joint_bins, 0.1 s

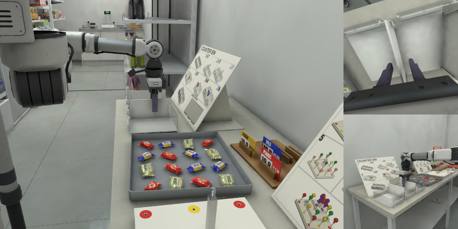R joints -88 99 92 108 82 85 -2, 635 268 906, 0 0 -100, 30 96 0, 43. Torso joints 621. Base. Camera 228 -662 1247, 44 83 -35, 89 -46 2

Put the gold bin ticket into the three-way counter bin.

127 130 125 128 125 130 128 101 128 128 128 128
